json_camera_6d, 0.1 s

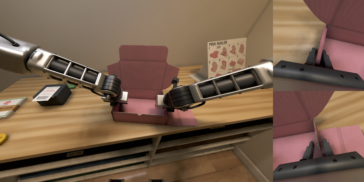R 142 67 488, 2 23 97, 100 2 -2, 30. L -99 63 506, -5 38 92, 99 11 1, 22. Base. Head 0 40. Camera 400, 0 -76 -64
{"right": {"position": [0.142, 0.067, 0.488], "rotation": [0.029, -0.973, 0.229, 0.999, 0.024, -0.023], "gripper": 0.030}, "left": {"position": [-0.099, 0.063, 0.506], "rotation": [0.101, -0.919, 0.381, 0.993, 0.114, 0.012], "gripper": 0.022}, "base": [0.000, 0.000, 0.000], "head": [0.001, 0.701]}

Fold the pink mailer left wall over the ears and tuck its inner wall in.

{"right": {"position": [0.142, 0.054, 0.475], "rotation": [0.029, -0.976, 0.216, 0.999, 0.024, -0.028], "gripper": 0.030}, "left": {"position": [-0.100, 0.059, 0.507], "rotation": [0.060, -0.940, 0.337, 0.998, 0.055, -0.023], "gripper": 0.022}, "base": [0.000, 0.000, 0.000], "head": [0.000, 0.701]}
